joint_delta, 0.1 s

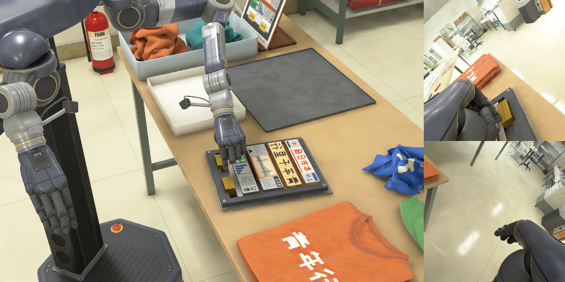R joints 107 69 -53 128 66 -104 37, 302 -441 266, 0 0 -100, 82 -57 0, 96, tips 15 -12 123, 21 106 124, 4 106 125, -13 107 122, -28 104 102. L joints 46 78 -115 102 49 -18 27, 468 31 65, 15 -21 -97, -56 79 -26, 0, tips 21 -44 80, 17 -48 125, 6 -43 75, -10 -40 66, -22 -39 60. Torso joints 554. Base. Camera 962 -1084 1063, -35 72 -60, 91 41 -4

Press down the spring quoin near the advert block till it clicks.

R499500499500499501500500r500500500 L572523460549504532479500t501500501i500500500m500500501r500501501l500500500 B500500500
